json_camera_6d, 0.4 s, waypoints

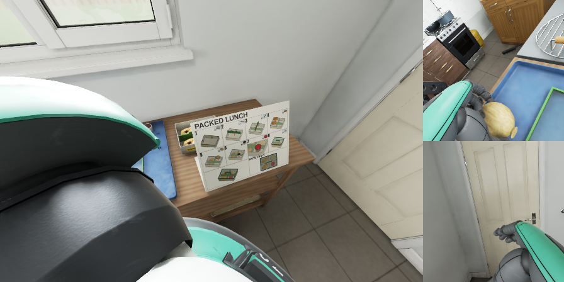R 424 -81 172, 10 -20 97, 95 -28 -16, 96, tips 15 -12 123, 21 106 124, 4 106 125, -13 107 122, -28 104 102. L -351 217 541, -11 64 76, 18 -74 65, 41, tips 15 -8 124, 15 -83 125, 6 -44 68, -10 -40 61, -21 -39 55. Base. Head 40 48. Camera 1454, -1 -66 -75
{"right": {"position": [0.424, -0.081, 0.172], "rotation": [-0.309, -0.938, -0.160, 0.946, -0.285, -0.155], "gripper": 0.096, "thumb": [0.015, -0.012, 0.123], "index": [0.021, 0.106, 0.124], "middle": [0.004, 0.106, 0.125], "ring": [-0.013, 0.107, 0.122], "little": [-0.028, 0.104, 0.102]}, "left": {"position": [-0.351, 0.217, 0.541], "rotation": [-0.977, -0.210, 0.032, 0.179, -0.737, 0.652], "gripper": 0.041, "thumb": [0.015, -0.008, 0.124], "index": [0.015, -0.083, 0.125], "middle": [0.006, -0.044, 0.068], "ring": [-0.010, -0.040, 0.061], "little": [-0.021, -0.039, 0.055]}, "base": [0.000, 0.000, 0.000], "head": [0.699, 0.838]}

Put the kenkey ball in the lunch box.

{"right": {"position": [0.425, -0.081, 0.171], "rotation": [-0.309, -0.937, -0.161, 0.946, -0.285, -0.155], "gripper": 0.096, "thumb": [0.015, -0.012, 0.123], "index": [0.021, 0.106, 0.124], "middle": [0.004, 0.106, 0.125], "ring": [-0.013, 0.107, 0.122], "little": [-0.028, 0.104, 0.102]}, "left": {"position": [-0.340, 0.164, 0.514], "rotation": [-0.963, -0.259, 0.076, 0.246, -0.727, 0.641], "gripper": 0.026, "thumb": [0.016, -0.019, 0.124], "index": [0.016, -0.073, 0.125], "middle": [0.006, -0.044, 0.065], "ring": [-0.010, -0.041, 0.057], "little": [-0.021, -0.040, 0.052]}, "base": [0.000, 0.000, 0.000], "head": [0.699, 0.838]}
